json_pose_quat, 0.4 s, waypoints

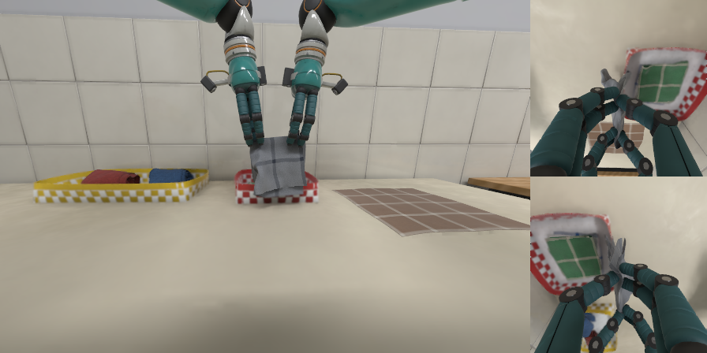R 572 -89 932, 0 15 -99, -100 1 0, 0, tips 0 -7 144, 12 9 146, -12 8 145. L 569 -2 933, 0 -16 -99, 100 0 0, 0, tips 0 6 143, 12 -7 145, -12 -7 145. Base. Head -3 12. Camera 185 -5 933, 98 -5 -21, -5 -100 0
{"right": {"position": [0.572, -0.089, 0.932], "rotation": [0.053, -0.702, 0.708, 0.054], "gripper": 0.000, "thumb": [0.000, -0.007, 0.144], "index": [0.012, 0.009, 0.146], "middle": [-0.012, 0.008, 0.145]}, "left": {"position": [0.569, -0.002, 0.933], "rotation": [0.057, 0.705, 0.705, -0.054], "gripper": 0.000, "thumb": [0.000, 0.006, 0.143], "index": [0.012, -0.007, 0.145], "middle": [-0.012, -0.007, 0.145]}, "base": [0.000, 0.000, 0.000], "head": [-0.051, 0.210]}

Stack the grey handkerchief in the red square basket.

{"right": {"position": [0.676, -0.091, 0.871], "rotation": [0.064, -0.704, 0.706, 0.043], "thumb": [0.000, -0.005, 0.143], "index": [0.012, 0.008, 0.145], "middle": [-0.012, 0.007, 0.145]}, "left": {"position": [0.675, -0.003, 0.874], "rotation": [0.070, 0.707, 0.703, -0.045], "thumb": [0.000, -0.001, 0.140], "index": [0.012, -0.003, 0.143], "middle": [-0.012, 0.000, 0.142]}}
